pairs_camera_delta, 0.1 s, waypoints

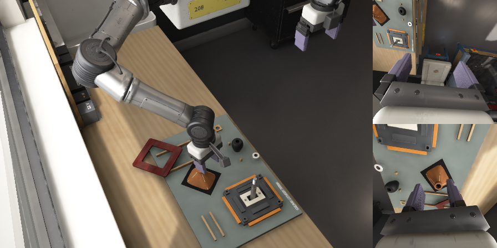R 66 118 1162, 15 70 70, -71 56 -42, 49. L 359 -238 1039, 7 65 75, 90 -37 24, 94. Camera 1096, -7 -65 -75

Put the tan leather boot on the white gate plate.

R: position x=-19 y=-7 z=+12 rotation rx=+4.3 ry=+5.1 rz=+10.7 | L: position x=+0 y=+0 z=+0
